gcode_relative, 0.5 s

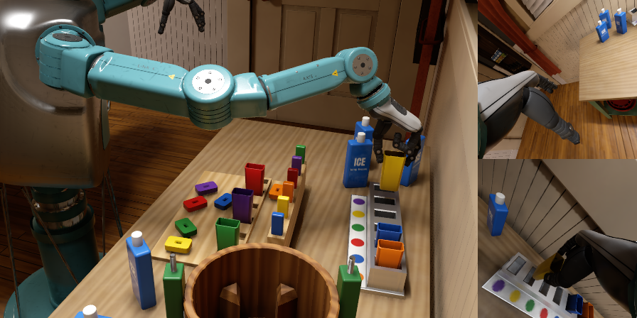R 729 -462 160, 0 0 -100, 87 -50 0, 24, tips 15 19 124, 16 72 125, 6 45 63. L 398 173 304, 0 0 -100, -100 0 0, 96, tips 15 12 123, 21 -106 124, 4 -106 125. Base. Camera 184 -1203 628, 24 84 -48, 96 -27 0

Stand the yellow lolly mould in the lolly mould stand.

T1 G91 G1 X-1.8 Y1.4 Z-20.2 A0.1 B0.5 C-0.5 S8.8
